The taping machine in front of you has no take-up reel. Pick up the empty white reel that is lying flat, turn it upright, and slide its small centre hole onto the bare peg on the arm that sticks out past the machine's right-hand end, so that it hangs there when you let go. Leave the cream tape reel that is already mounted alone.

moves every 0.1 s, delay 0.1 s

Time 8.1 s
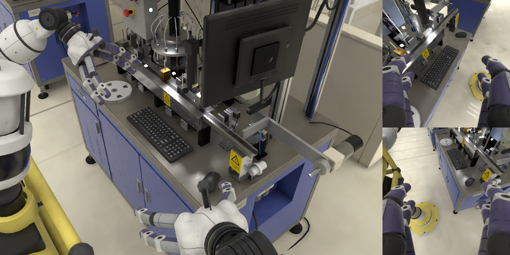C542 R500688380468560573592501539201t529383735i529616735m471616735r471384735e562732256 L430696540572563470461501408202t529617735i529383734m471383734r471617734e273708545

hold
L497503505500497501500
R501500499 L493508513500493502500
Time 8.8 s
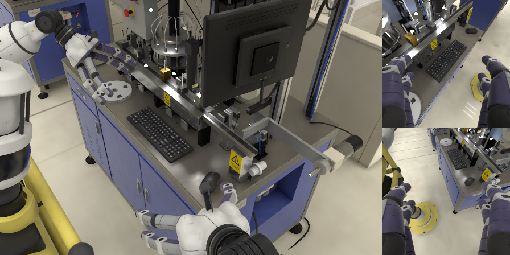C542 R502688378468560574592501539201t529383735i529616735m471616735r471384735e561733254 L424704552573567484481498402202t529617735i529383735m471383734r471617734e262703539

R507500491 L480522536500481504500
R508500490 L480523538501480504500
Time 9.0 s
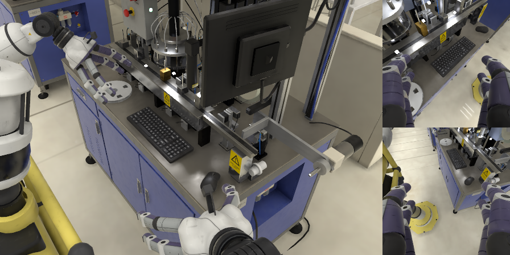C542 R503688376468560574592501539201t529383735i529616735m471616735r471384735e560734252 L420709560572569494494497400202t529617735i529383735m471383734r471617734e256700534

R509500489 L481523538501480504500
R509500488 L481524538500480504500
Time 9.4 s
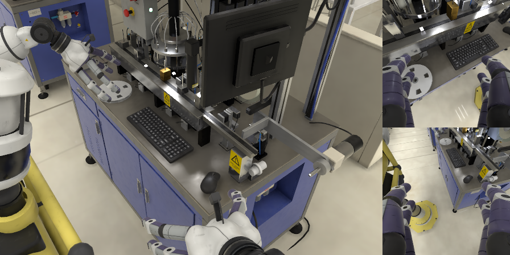C542 R507688371468559574592501539201t529383735i529616735m471616735r471384735e558735247 L412719577567573513523496403202t529617735i529383735m471383735r471617735e249694528

R510500488 L482522538501480503500
R510501488 L482522538501480503500e497498497
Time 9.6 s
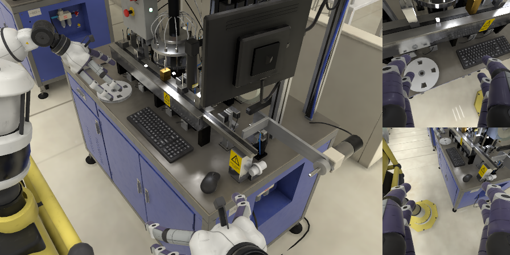C542 R509688369468559574592501539201t529383735i529616735m471616735r471384735e556736244 L408724585564574521536496407202t529617735i529383735m471383735r471617735e248692527

R509500488 L482522539501480503500
R508500489 L483522539500480503500
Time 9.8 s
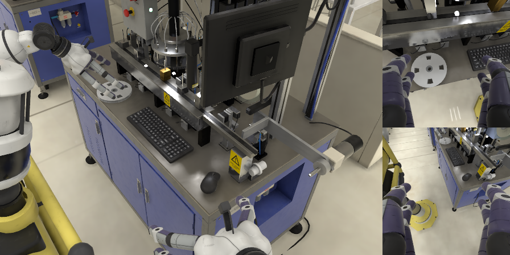C542 R511688366468559574592501539201t529383735i529616735m471616735r471384735e555737242 L403728594559575530549496413202t529617735i529383735m471383735r471617735e247693526

R508501490 L484523540500480504500
R508501491 L485521540501480504500
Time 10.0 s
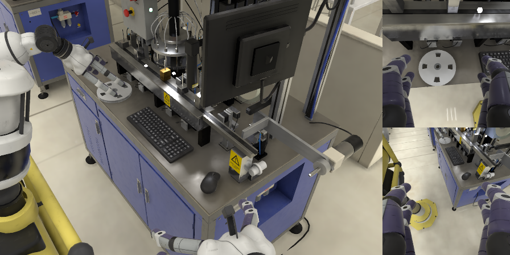C542 R513688364468559574592501539201t529383735i529616735m471616735r471384735e554738240 L399733602552577537561496421202t529617735i529383735m471383735r471617735e249693528

R507500492 L487519536501481503500
R505500493 L489516532501484503500
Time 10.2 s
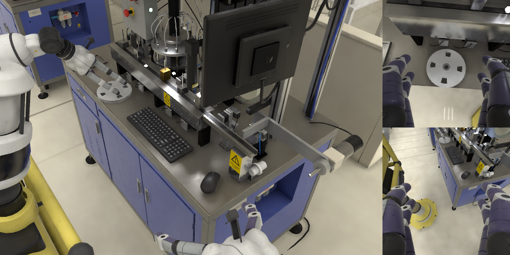C542 R514688362468559574592501539201t529383735i529616735m471616735r471384735e553739239 L396737610546578543571497429202t529617735i529383735m471383735r471617735e251695530

R503500495 L492513524501488503500
R503500497 L495509517501491503500
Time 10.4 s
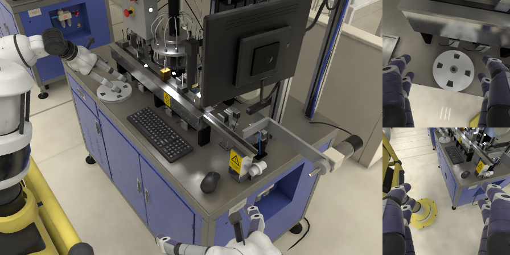C542 R515688361468560574592501539201t529383735i529616735m471616735r471384735e553739239 L394740616541579546577498436202t529617735i529383735m471383735r471617735e253697532

L497505510501494502500
hold
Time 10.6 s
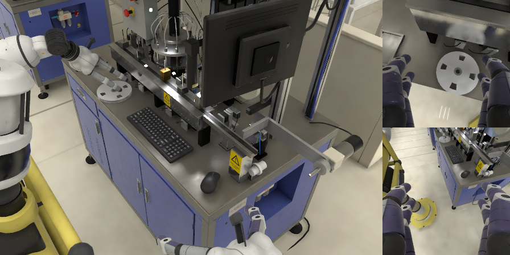C542 R516688360468560574592501539201t529383735i529616735m471616735r471384735e553739238 L393742619538579548580499439202t529617735i529383735m471383735r471617735e255699533

hold
hold
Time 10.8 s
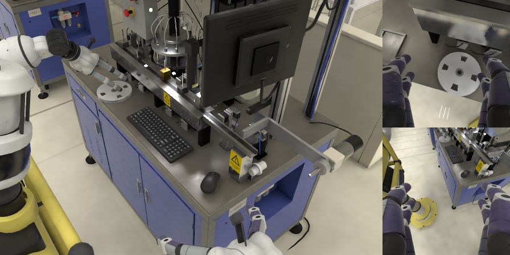C542 R516688360468560573592501539201t529383735i529616735m471616735r471384735e553739239 L393741619537579549580500440202t529617735i529383735m471383735r471617735e255699533

hold
L500501500
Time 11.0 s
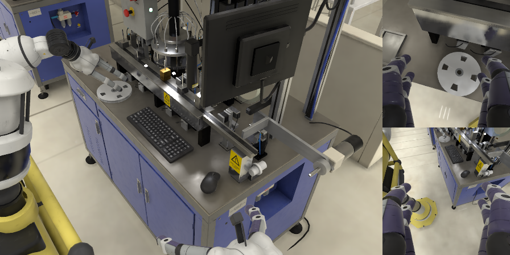C542 R516688360468560573592501539201t529383735i529616735m471616735r471384735e553738238 L393742619537579549580500440202t529617735i529383735m471383735r471617735e255699533

L501501498t500499501i500501501m500502501r500498501
L507501493t500496501i500506502m500506502r500494502
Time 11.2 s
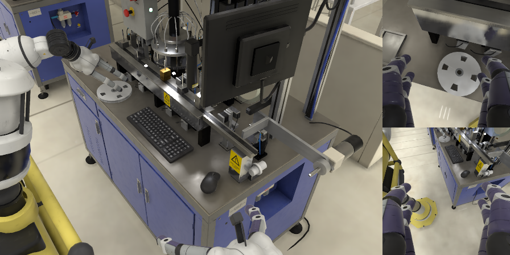C542 R516688360468560573592501539201t529383735i529616735m471616735r471384735e553738238 L393742618537579549580500440202t529617735i529383735m471383735r471617735e255699533

L514503487t500499500i500501500m500501500r500499500
L520507485500501500500t500496501i500507502m500507502r500493502
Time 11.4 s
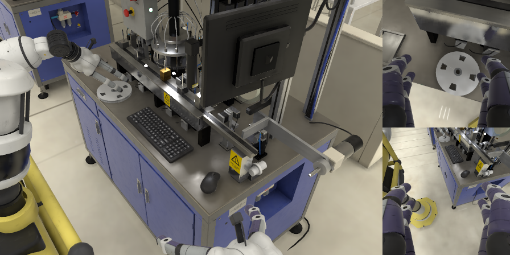C542 R516688360468560573592501539201t529383735i529616735m471616735r471384735e553738238 L396742616537579549580500440202t529614735i529387736m471387736r471613736e256700534

L522512486t500498499i500501499m500501499r500499499
R500500500 L520516492500501500500t500495501i500508502m500508502r500493502
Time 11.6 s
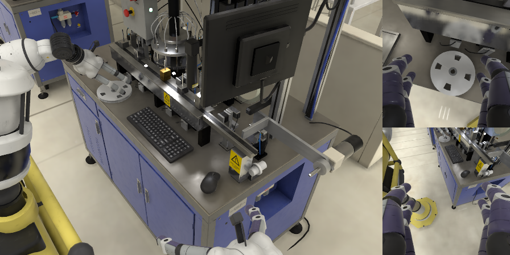C542 R516688360468560573592501539201t529383735i529616735m471616735r471384735e553738238 L400744613537579549579500439198t529612736i529389736m471389736r471611736e259703536

L516518497500501500500t500499499i500500498m500500498r500500498
L511516502t500495502i500507502m500507502r500493502
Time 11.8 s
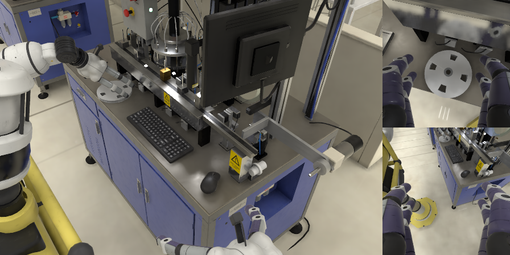C542 R516688360468560573592501539201t529383735i529616735m471616735r471384735e553738238 L404748612537579549579500439193t529610736i529392736m471392736r471608736e262706538

L506513504t500499499i500499498m500498498r500501498
L504510504t500496500i500506501m500505501r500495501
